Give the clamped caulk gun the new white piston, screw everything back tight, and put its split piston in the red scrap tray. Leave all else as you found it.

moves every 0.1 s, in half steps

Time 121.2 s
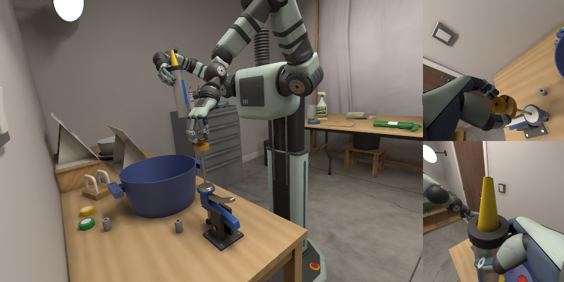C514 R467486473570564468458500409046t513509604i518568605m503568605r489564602e477464577 L490533398500600500562500578040t513487605i520434606m505434605r492465552e558438419

L504500500502608500500r500501504
L504498498502608502500
L504500498502608502500
L502500498500610500500
L500500498500610500500
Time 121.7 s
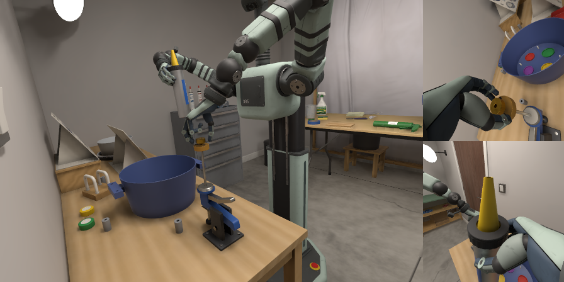C514 R468486473570564468458500409046t513509604i518568605m503568605r489564602e477464577 L491533398500600500599500489040t513487605i520434606m505435605r492466556e574445398

L502500500502608500500
L502500498502608502500
L502500498500610502500
L504500500500610500500
L504498502500608500500
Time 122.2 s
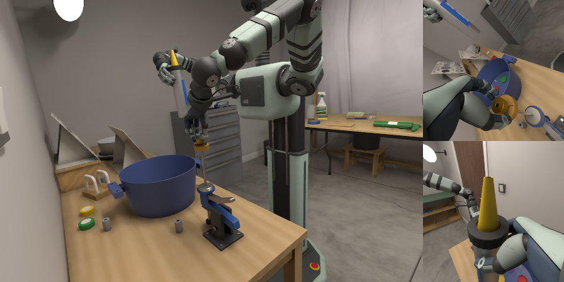C514 R467486473570564468458500409046t513509604i518568605m503568605r489564602e477464577 L490533397500600500542500409040t513487605i520434606m505435605r492466556e561455394

L504498502500608500500
L504498502500610500500
L504500502502606500500
L504500502502608500500
L506500500500608500500e435532546
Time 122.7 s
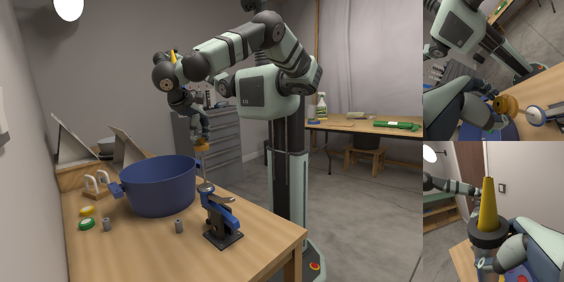C514 R467486473570564468458500409046t513509604i518568605m503568605r489564602e477464577 L490533397499600500445500416040t513487605i520434606m505435605r492466556e541467400

L506498500498608500500
L506496502500608500500
L504498502500602500500
L504500500500562500500
hold
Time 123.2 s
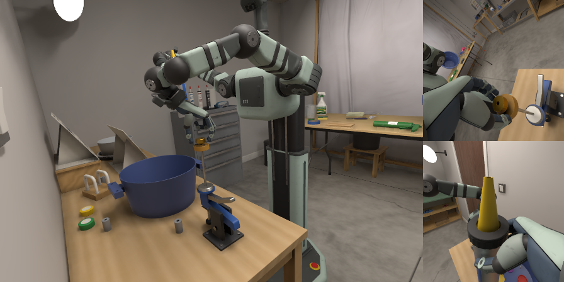C514 R467486474570564468458500409046t513509604i518568605m503568605r489564602e477464577 L490533398500600500401500490040t513487605i520434606m505435605r492466556e530469413

L506498498500502500500
hold
Lt500497500i500502500m500502500
Lt500494500i500505500m500505500
Li500505500m500505500
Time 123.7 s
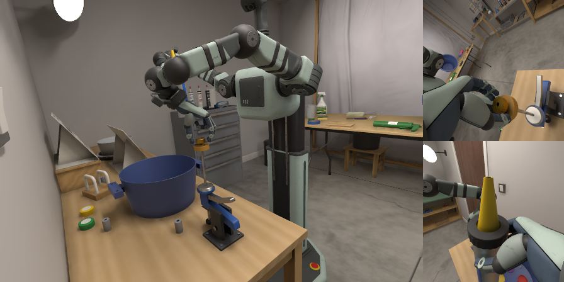C514 R467486473570564468458500409046t513509604i518568605m503568605r489564602e477464577 L491533397500600500400500491035t513485605i520436606m505437605r492466556e530469414

Lt500494500i500506500m500505500
L504500500t500494500i500506500m500505500
Lt500494500i500506500m500505500
Lt500494500i500506500m500505500
Lt500500499i500501499m500505500
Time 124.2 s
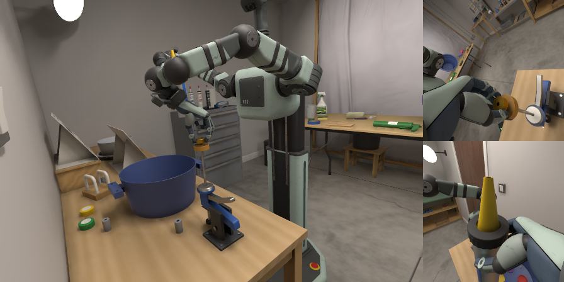C514 R467486473570564468458500409046t513509604i518568605m503568605r489564602e477464577 L491533397500600500400500490022t513479605i520443606m505445606r492466556e530469414

Lt500493498i500504499m500502499
Lt501484495i499508497m500505497r500500498
Lt502477492i499512497m499508496
Lt502477492i498513496m499509496r500500497
L506498500500492500500
L506498500500454500500r500500498
